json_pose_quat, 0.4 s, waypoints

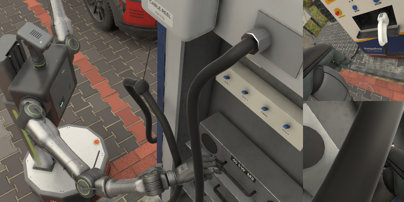R 946 -432 1105, 86 21 -47, 37 39 85, 53, tips 18 17 148, 25 88 149, 5 89 149, -15 89 145, -33 90 130. L 332 365 1246, 0 0 -100, -100 0 0, 114, tips 18 13 147, 25 -124 148, 5 -124 149, -15 -125 145, -33 -123 122. Camera 832 -1130 2268, -12 65 -75, 98 18 -1
{"right": {"position": [0.946, -0.432, 1.105], "rotation": [0.376, 0.427, 0.743, 0.354], "gripper": 0.053, "thumb": [0.018, 0.017, 0.148], "index": [0.025, 0.088, 0.149], "middle": [0.005, 0.089, 0.149], "ring": [-0.015, 0.089, 0.145], "little": [-0.033, 0.090, 0.130]}, "left": {"position": [0.332, 0.365, 1.246], "rotation": [0.000, -0.707, 0.707, 0.001], "gripper": 0.114, "thumb": [0.018, 0.013, 0.147], "index": [0.025, -0.124, 0.148], "middle": [0.005, -0.124, 0.149], "ring": [-0.015, -0.125, 0.145], "little": [-0.033, -0.123, 0.122]}}

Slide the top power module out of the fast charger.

{"right": {"position": [0.991, -0.415, 1.078], "rotation": [0.384, 0.429, 0.738, 0.352], "gripper": 0.038, "thumb": [0.018, 0.025, 0.148], "index": [0.025, 0.080, 0.149], "middle": [0.005, 0.081, 0.149], "ring": [-0.015, 0.081, 0.145], "little": [-0.033, 0.082, 0.130]}, "left": {"position": [0.331, 0.365, 1.246], "rotation": [0.000, -0.707, 0.707, 0.000]}}
